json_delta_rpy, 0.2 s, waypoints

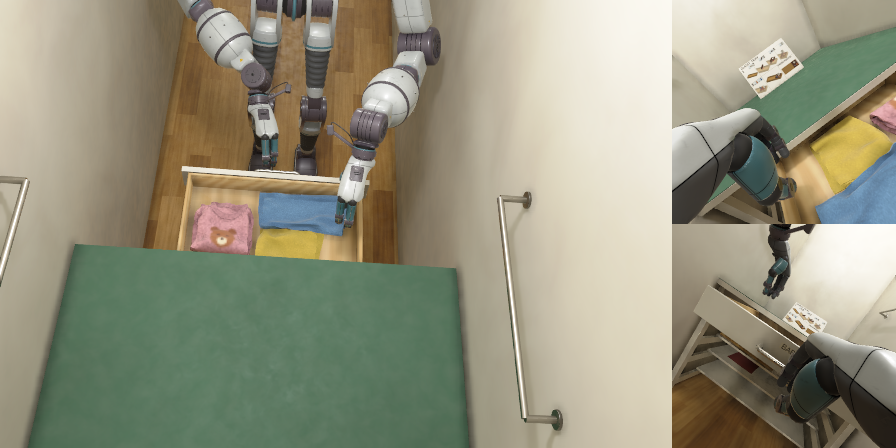R 420 -45 702, 50 9 -86, 85 14 50, 14, tips 21 41 153, 30 75 155, 6 75 155. L 678 173 865, 17 -2 -98, -98 12 -18, 36, tips 21 -30 153, 30 -86 155, 6 -86 155. Base. Camera 1506 -3 2385, -46 9 -88, -2 99 11

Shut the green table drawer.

{"right": {"position": {"x": 13.0, "y": -0.3, "z": 0.1}, "thumb": {"thumb_x": 0.0, "thumb_y": 0.1, "thumb_z": 0.0}, "index": {"index_x": 0.1, "index_y": 0.5, "index_z": -0.1}, "middle": {"middle_x": 0.0, "middle_y": 0.8, "middle_z": -0.2}}, "left": {"position": {"x": -0.3, "y": -0.1, "z": -0.1}, "thumb": {"thumb_x": -0.1, "thumb_y": -0.1, "thumb_z": 0.0}, "index": {"index_x": -0.2, "index_y": -0.6, "index_z": 0.0}, "middle": {"middle_x": -0.1, "middle_y": -0.7, "middle_z": 0.0}}, "base": {"forward": 0.1, "left": 0.0, "turn_left": 0.0}}
